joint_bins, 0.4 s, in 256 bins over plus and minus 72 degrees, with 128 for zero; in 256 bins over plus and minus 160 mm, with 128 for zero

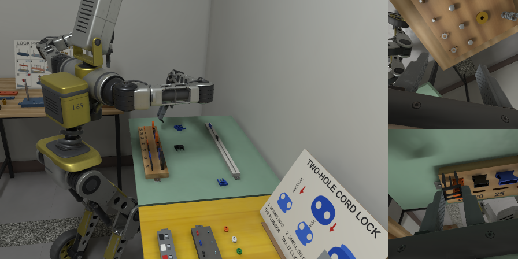R joints 90 32 -97 101 -72 77 -82, 380 -56 97, -26 23 -94, -54 -84 -5, 26. L joints 89 78 -69 103 -85 110 -54, 381 409 224, 0 0 -100, 98 17 0, 70. Torso joints 334. Base. Camera -660 -1143 790, 69 57 -45, 66 -74 7

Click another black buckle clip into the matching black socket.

120 140 131 130 153 131 118 0 129 127 129 127 128 130 128 161 124 128 128 128
